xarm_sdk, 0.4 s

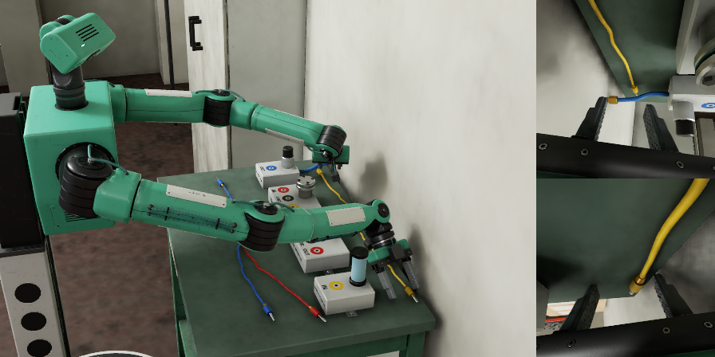R 831 -347 18, 21 -65 -73, 95 30 0, 70. L 804 177 123, 23 64 -73, -94 34 0, 48. Base. Camera 151 -1611 1103, 21 85 -48, 97 -25 0
right.set_servo_cartesian([831.4, -347.3, 17.8, -179.9, 43.0, 107.8])
right.set_gripper_position(541)
left.set_servo_cartesian([804.5, 176.8, 123.0, 179.8, 43.0, -109.7])
left.set_gripper_position(368)
base.move(0.0, 0.0, 0.0)

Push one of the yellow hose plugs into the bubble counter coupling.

right.set_servo_cartesian([830.4, -349.0, 17.0, -179.9, 43.0, 107.7])
right.set_gripper_position(232)
left.set_servo_cartesian([804.4, 176.5, 123.0, 179.8, 43.0, -109.7])
base.move(-0.2, 0.1, 0.0)
